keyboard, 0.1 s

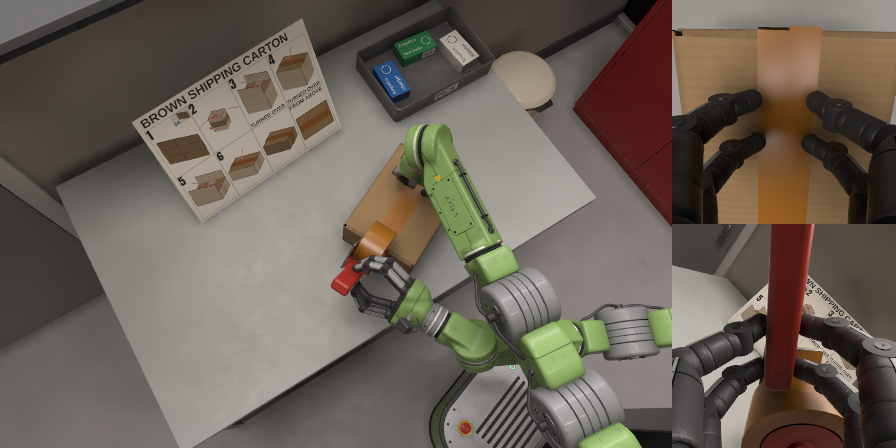R 59 1001 251, -84 0 54, 40 -67 62, 16, tips 20 -16 145, 18 16 145, -18 12 144, -18 -20 146. L 204 1102 488, 10 98 18, 84 1 -54, 30, tips 18 23 147, 18 -23 147, -18 -22 147, -18 22 146. Base. Camera 2076, 2 94 33, 100 -2 0

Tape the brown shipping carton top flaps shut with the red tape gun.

R> a7 f1 s11 x15
